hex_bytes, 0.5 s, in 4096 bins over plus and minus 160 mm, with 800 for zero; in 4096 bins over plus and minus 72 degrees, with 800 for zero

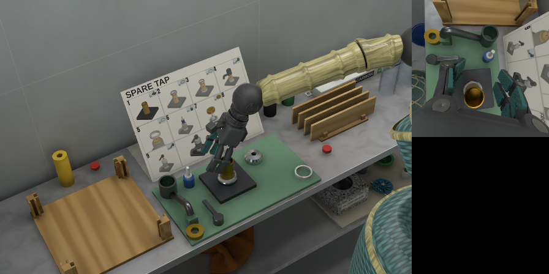R -47 1263 1284, -46 89 -8, -19 -1 98, 70. Camera 1390, -4 67 74, 100 5 0

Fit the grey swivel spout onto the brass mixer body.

C08811AF589F85F6F65FF
